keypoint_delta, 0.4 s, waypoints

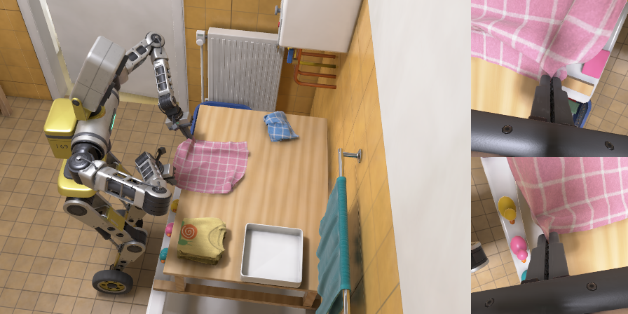R -195 1624 1155, 44 88 18, 90 -43 -10, 2. L -144 1624 1411, 41 90 -12, -90 42 10, 2. Base. Camera 2484, 3 78 62, 100 -4 0

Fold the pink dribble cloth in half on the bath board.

R484516502513493499504496500 L489515500514494500506496501 B500500500
